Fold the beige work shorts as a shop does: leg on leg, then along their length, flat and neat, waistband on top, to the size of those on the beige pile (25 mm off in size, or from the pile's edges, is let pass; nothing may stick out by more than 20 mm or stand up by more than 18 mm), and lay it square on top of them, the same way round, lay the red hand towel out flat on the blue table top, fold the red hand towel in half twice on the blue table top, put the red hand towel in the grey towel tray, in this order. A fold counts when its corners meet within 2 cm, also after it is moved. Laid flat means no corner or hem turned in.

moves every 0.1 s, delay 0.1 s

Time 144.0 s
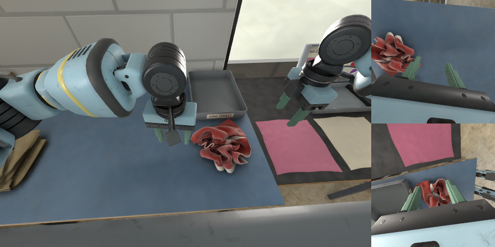C551 R574584329500600500507500400060e629546278 L489590311500600500401500510060e414547301 E496552

hold
hold
hold
hold
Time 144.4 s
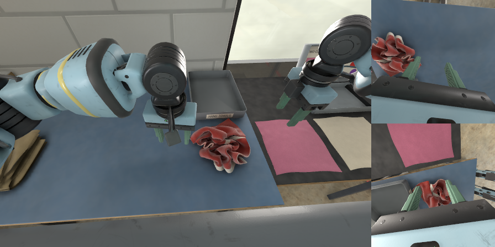C551 R574584329500600500507500400060e629546278 L489590311500600500401500510060e414547301 E496552

R499500502500497500500 L497500500501502499500
R497501503501493500500 L494500501502505498500
R495501504501491500500 L492499501502506498500
R494501504501490500500 L491499501502507498500
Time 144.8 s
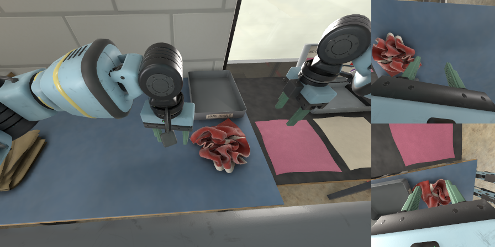C551 R573585329500600501513501401060e628546279 L488590311502600502401502515060e411547300 E496552

R494501505501489500500 L491500501502507498500
R494502506501488500497 L490500501503508497503
R493503507501487500500 L489499501503509497500
R493503507501486500500 L488499501503509497500
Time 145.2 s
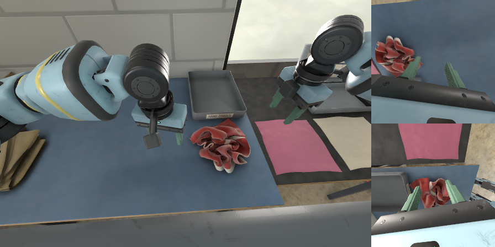C551 R570585331500600502528502404058e626546280 L484590311506600505403504524063e406548298 E496552

R492503506501485500500 L488499502504510496500
R492504507502484500500 L487499502504511496500
R492505507502484500500 L486499501504511496500
R492505508502484500497 L486499501504511496500
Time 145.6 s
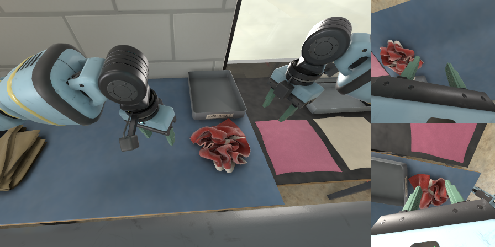C551 R567587334499600503548503412057e624547283 L479589312512599509408507539063e398549295 E496552

R491505508502483500500 L486499501504511496500
R491506508502482499500 L485498501504512496500
R490507508501482499500 L485499501504512496500
R490507508501482500497 L485499501504512496503
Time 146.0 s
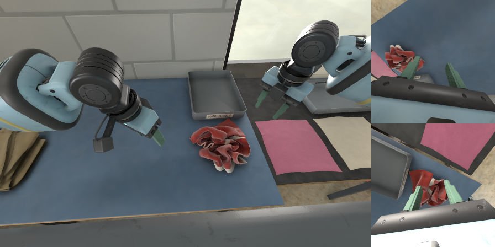C551 R564589338498600506569505427054e622549286 L473589312520597512417510554063e389551289 E496552

R490507508502481500500e495500505 L485499502504512496500
R490507508502481500500 L484498501504513496500
R490507508502482500500 L484498501504513495500
R490508508502482500500 L485498501504512495500
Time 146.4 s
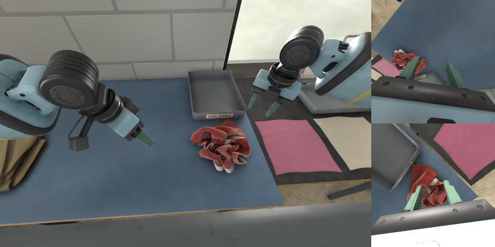C551 R559592342496600507588507452051e618550289 L465588313529595514431511571066e377552279 E496552

R491509508502481499500 L485499501505512496500
R491510508503482498497 L485499501505512496500
R490510508503482498500 L485498500504512496500e483498480
R490510508503482499500 L485498501504512496503
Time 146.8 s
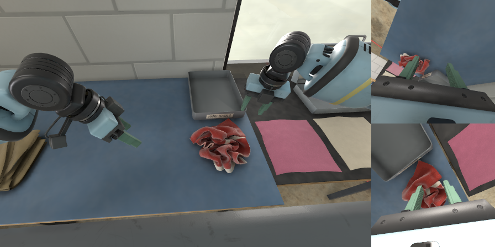C551 R555596345496599509597506475048e616551291 L460587313537592514444510582066e372553273 E496552

R491511507502483499500 L485498501504512496500
R492513507502483499500 L486499500504512496500
R492512507503484499500 L487499500504511496500
R491512507503484499497 L487499500504510496500
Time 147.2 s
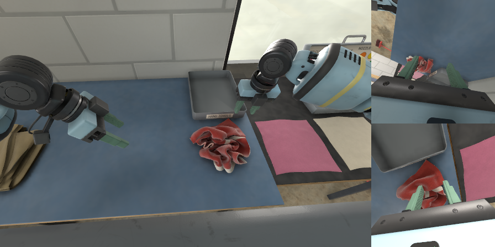C551 R551601349495599512600505504048e612554293 L453587313545588512462507592069e365553263 E496552

R491512506502485499500 L487498501504510496500
R493512506502486499500 L487499500503510496500
R493511506502487499500 L489499500503509497500
R493511505502487499500 L490499500503508497500
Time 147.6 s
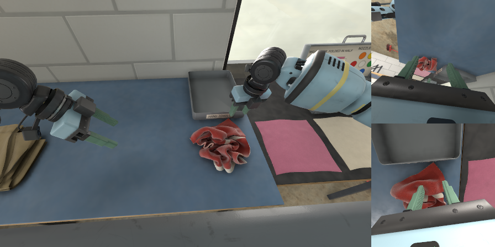C551 R547606351493599514597503526045e610556295 L447586313552585509477504597069e362553258 E496552

R494510504502488499500 L491498500503508497500
R494509504501490499500 L491499500503507498500
R495508504501491499500 L492500500502506498500
R496507504501492499500 L493500500501505498500
